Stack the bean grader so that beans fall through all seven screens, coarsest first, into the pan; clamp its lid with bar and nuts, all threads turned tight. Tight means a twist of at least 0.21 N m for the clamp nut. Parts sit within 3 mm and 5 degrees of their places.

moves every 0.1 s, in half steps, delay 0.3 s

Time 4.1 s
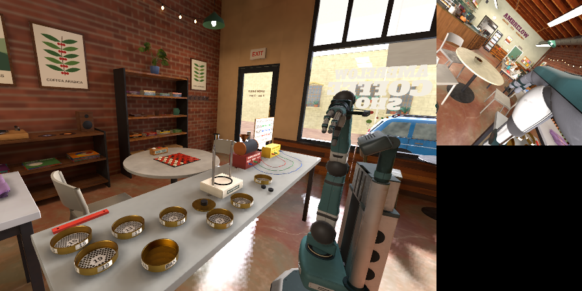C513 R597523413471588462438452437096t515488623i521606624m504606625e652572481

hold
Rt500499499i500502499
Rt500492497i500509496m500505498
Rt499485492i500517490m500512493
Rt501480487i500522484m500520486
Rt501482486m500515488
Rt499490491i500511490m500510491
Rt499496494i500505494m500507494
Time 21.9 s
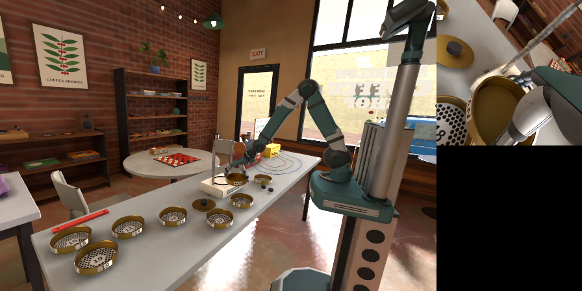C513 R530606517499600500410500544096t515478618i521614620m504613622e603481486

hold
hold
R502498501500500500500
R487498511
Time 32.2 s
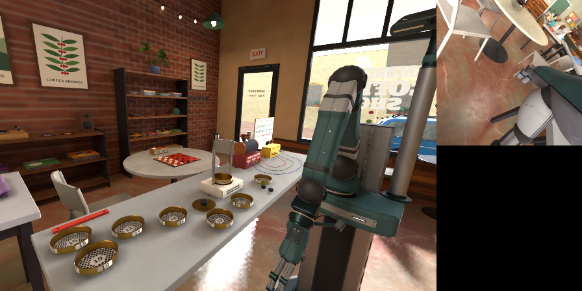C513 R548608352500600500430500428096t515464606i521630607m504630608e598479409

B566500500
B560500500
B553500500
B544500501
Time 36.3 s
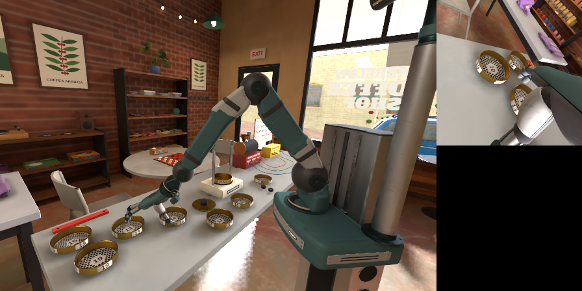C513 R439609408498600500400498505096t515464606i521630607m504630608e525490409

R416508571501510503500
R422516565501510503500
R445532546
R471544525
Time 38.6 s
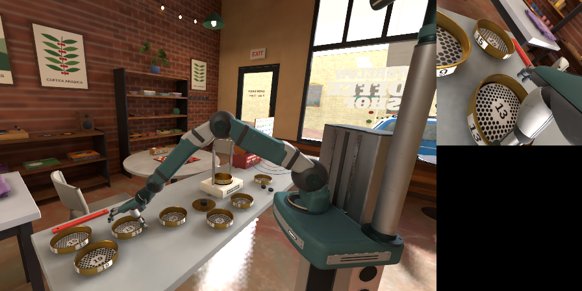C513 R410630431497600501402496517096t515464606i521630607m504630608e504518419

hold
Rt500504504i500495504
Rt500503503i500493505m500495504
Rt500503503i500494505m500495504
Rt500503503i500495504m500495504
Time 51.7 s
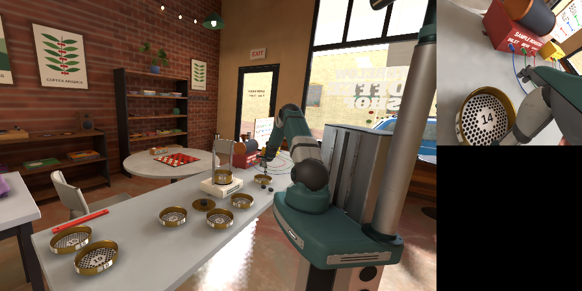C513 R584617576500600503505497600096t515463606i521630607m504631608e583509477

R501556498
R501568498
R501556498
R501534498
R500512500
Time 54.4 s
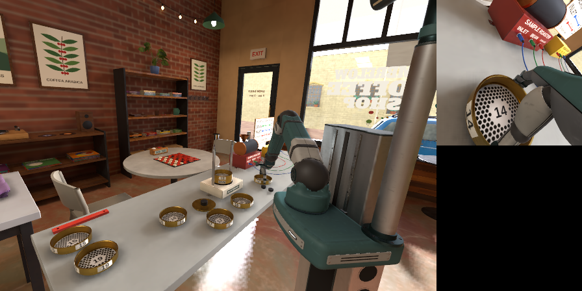C513 R584630575500600503505497600096t515478617i521614619m504613622e583517481

hold
R502468501
R502430501497500501500
R500396500
R496386495497500501500
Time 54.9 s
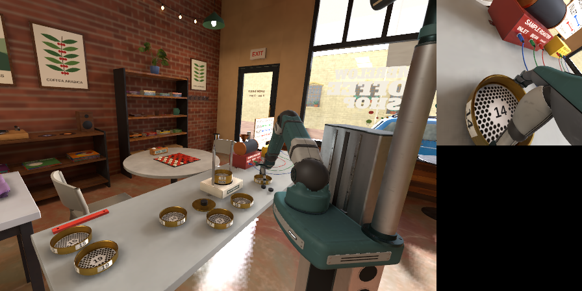C513 R584629575500600503505497600096t516478618i521613619m504612622e583517481

R483390481497498501500t498525507
R466402464496494500500
R445432440496490500500
R429462423498486499500
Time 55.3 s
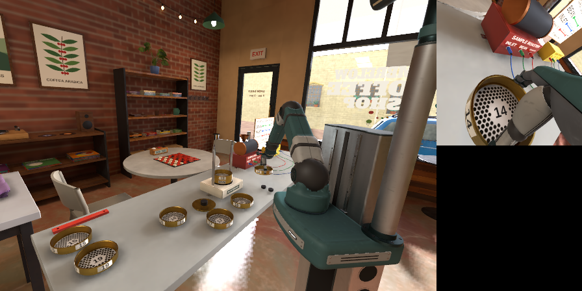C513 R584609575500600502505498600096t517478618i522613619m504612622e583506475

R421484414500486500500
R417492412500484500500
R415494412497484501500
R415496412497482501500
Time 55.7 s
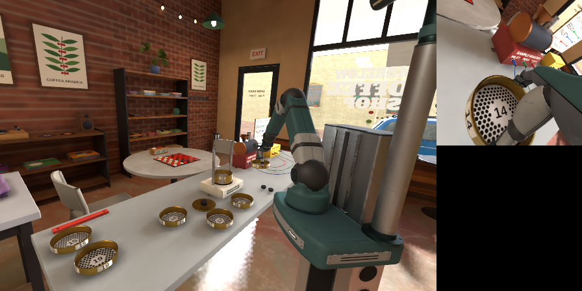C513 R572597562500600500497500600096t515478618i522613620m504612622e579493463

R415496412498480499500
R413496411500480500500
R408494416499478502500
R402496426497478501500
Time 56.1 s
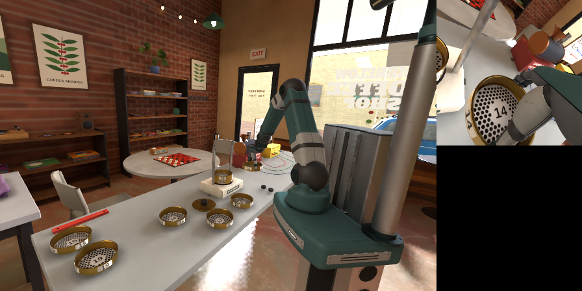C513 R556596544500600500486500599096t515478618i522613620m504612622e573485452

R393498458497476501500
R386500493499478502500t500525507i498479506m501487502
R388502529499482502500
R393504551500484500500
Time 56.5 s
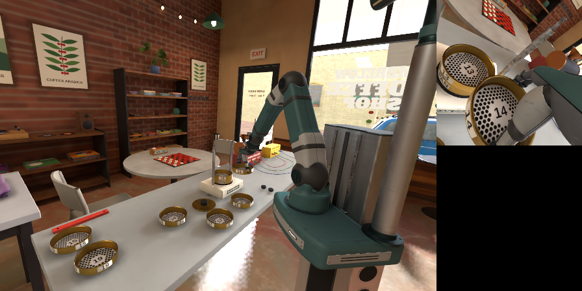C513 R538595528500600500470500595096t515478618i522613620m504612622e569480443

R411504557500488500500
R430504547
R460502528501498503500
R483500509502498501500
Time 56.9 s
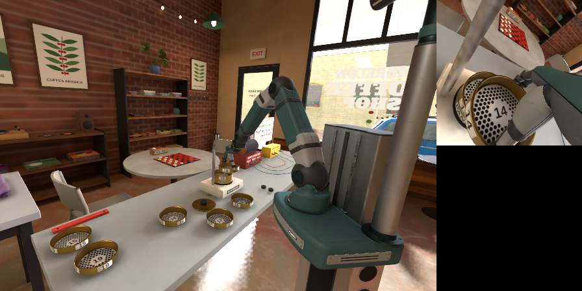C513 R517595535501600500458501591096t515478618i521613620m504612622e561484448

hold
R498498499t500524507
hold
hold
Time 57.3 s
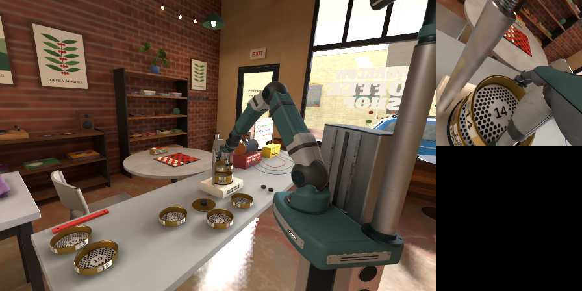C513 R510595540500600500456500590096t515478618i521613620m504612622e556489453

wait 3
R501510498
R503520495498500499500t499523507
R502524497497500498500
R500518500495500497500
R500514500
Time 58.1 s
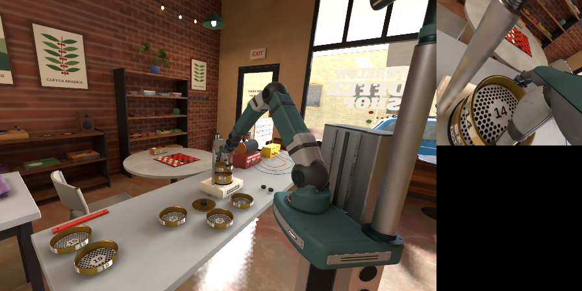C513 R510597539500600500456500590096t516477617i521613620m504612622e556489453

R500512500
R499508502
R498506503t499523506m502487502
R499504502502500501500
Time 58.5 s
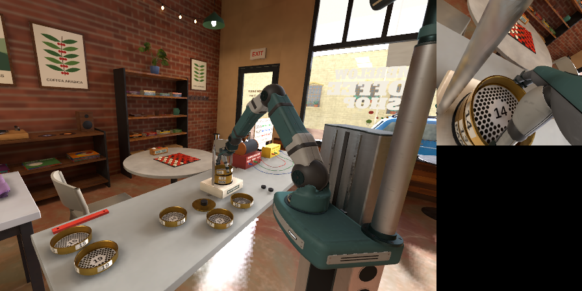C513 R510601539502600497456503590096t516477617i521613620m504612622e555491455

R500504500503500502500
R501504498505500503500
R501506498507500504500
R502506497507500504500
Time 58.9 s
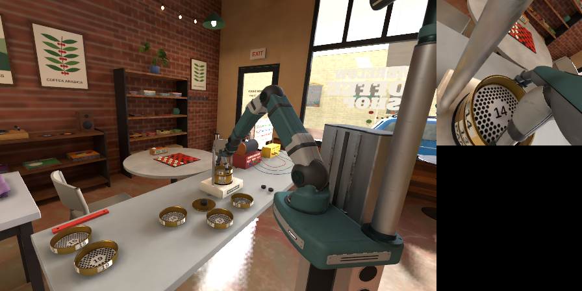C513 R510602539501600498456503590096t516478618i521613620m504612622e555492456

R502504497505500503500
R502502497
R501502498
Rt498521506i498478506m501485503
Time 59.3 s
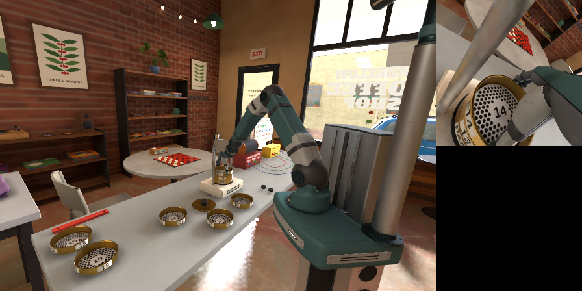C513 R510604539498600503456497590096t516478618i521613620m504612622e555491456

hold
hold
R502502501
hold
R503502502
hold
hold
R503502499
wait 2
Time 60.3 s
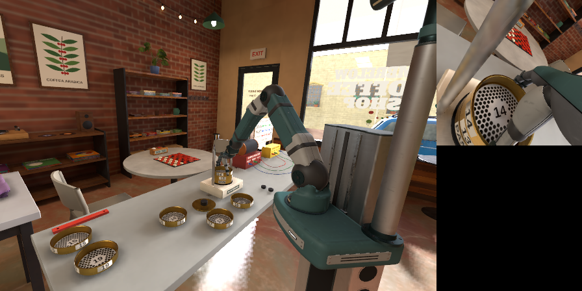C513 R510604539499600503456497590096t516478618i521613620m504612623e555491456

R500500500500500500500
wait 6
Rt497520506
Rt498520506i498479506m502486502
Rt501509504i499490504m501493502
R502502501t501500500i500501500m500501500
Rt500498498i500502498m500502498
Rt499497498i500504497m500504497
Rt500491494i500509492m500513489
Rt498487486i500515486m500518484
Rt498490489i500512490m500513489
Rt499496494i500506495
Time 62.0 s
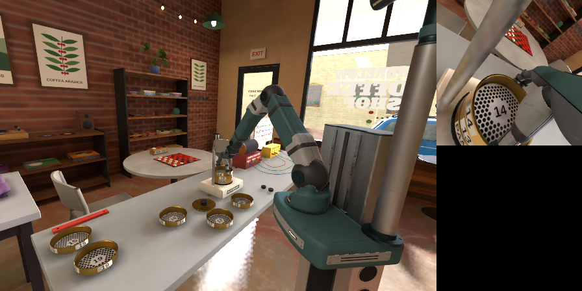C513 R511604539499600503456497590096t516474616i522617617m504616620e555491456

Rt500499499
Rt501500501
R504482498498502499500
R509454493497502498500
R529444478495504497500
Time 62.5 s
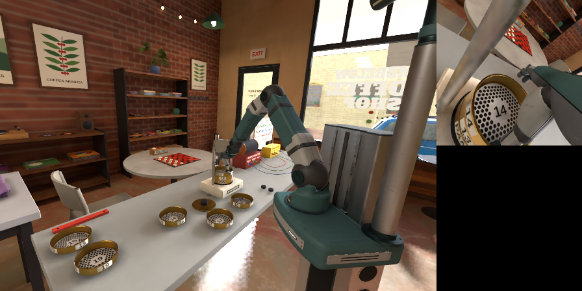C513 R511604539499600503456497590096t515464605i522630606m504631608e555491456

R557458455497506498500
R570478432498508499500
R565490418
R540498408498500499500
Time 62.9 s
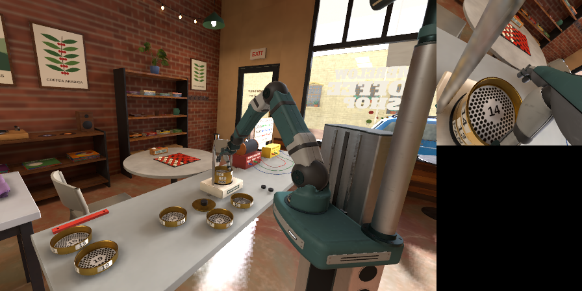C513 R513597537499600501458499591096t515464606i522630607m504631608e558487452

R510504401498492499500
R481506398498486499500
R462508399498480499500
R442510410498476499500
